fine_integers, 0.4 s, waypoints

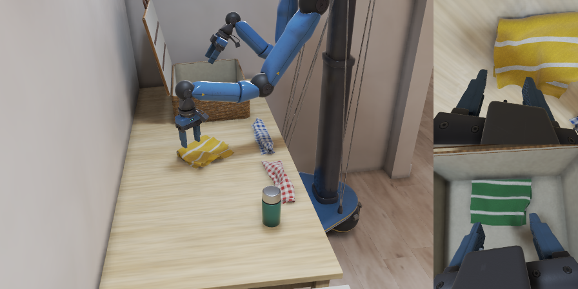R 462 -246 240, 57 1 -82, 11 -99 6, 70. L 595 343 102, 0 0 -100, -82 -58 0, 56. Base. Camera 570 1752 926, -5 -86 -52, -99 9 -6
46238,-24617,23957,29635,1938,9333,7010,59454,34294,10232,27905,-14400,-55,5562,0,0,0

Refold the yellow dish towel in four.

45379,-34833,23922,29959,96,9505,7010,59350,34464,8889,28965,-12114,-60,5562,0,-14,-1
